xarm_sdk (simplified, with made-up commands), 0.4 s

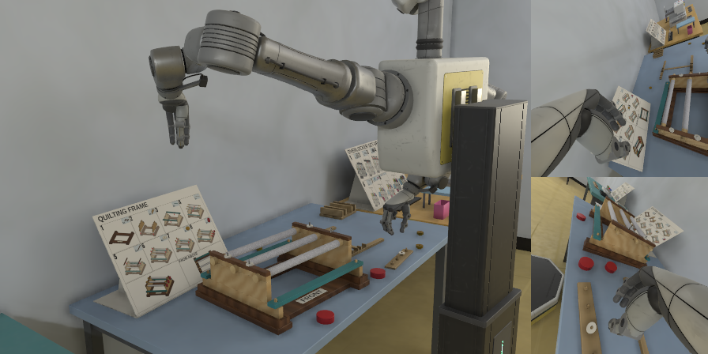R 358 -386 108, 0 0 -100, 51 86 0, 29, tips 15 28 135, 25 73 136, 7 73 135, -11 43 71. L 534 428 530, 0 0 -100, -76 64 0, 28, tips 15 -28 134, 25 -73 135, 7 -73 135, -11 -73 131. Base. Camera -598 1245 739, 69 -69 -22, -71 -70 -3
right.set_servo_cartesian([358.0, -386.3, 107.9, -179.8, -0.1, 149.2])
right.set_gripper_position(241)
right.move_thumb(14.8, 27.8, 134.5)
right.move_index(25.3, 73.3, 135.6)
right.move_middle(7.0, 73.4, 135.4)
right.move_ring(-10.9, 43.3, 71.0)
left.set_servo_cartesian([533.7, 427.6, 530.4, -180.0, -0.1, -130.2])
left.set_gripper_position(233)
left.move_thumb(14.9, -28.4, 133.9)
left.move_index(25.2, -73.0, 135.4)
left.move_middle(6.7, -73.0, 135.4)
left.move_ring(-11.3, -73.4, 131.4)
base.move(0.0, 0.0, 0.0)

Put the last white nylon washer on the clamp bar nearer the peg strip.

right.set_servo_cartesian([341.9, -398.3, 53.4, -179.6, 0.0, 149.1])
right.set_gripper_position(243)
right.move_thumb(14.6, 27.9, 134.5)
right.move_middle(7.0, 73.7, 135.3)
right.move_ring(-10.9, 43.7, 70.5)
left.set_servo_cartesian([533.9, 427.7, 530.3, -180.0, 0.0, -130.2])
left.move_thumb(14.5, -27.7, 134.6)
left.move_middle(6.7, -72.9, 135.4)
left.move_ring(-11.3, -73.8, 131.3)
base.move(-0.1, 0.1, 0.0)
